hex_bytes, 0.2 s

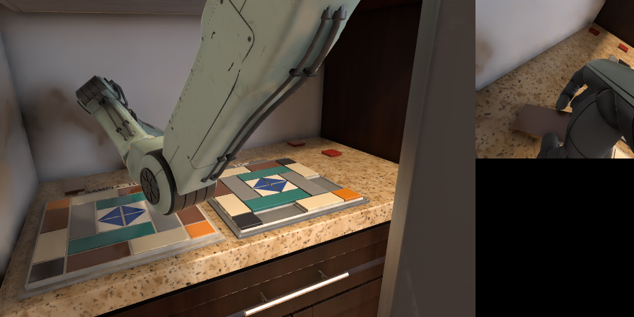R -255 304 836, -11 98 17, 79 -2 62, 25, tips 22 25 129, 23 86 131, 8 54 76, -14 51 68. Base. Camera 341, -1 32 95, 100 3 0

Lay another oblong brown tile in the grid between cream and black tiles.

66C8747A28318096A8E998008008008008008008008008008008117F0800800800
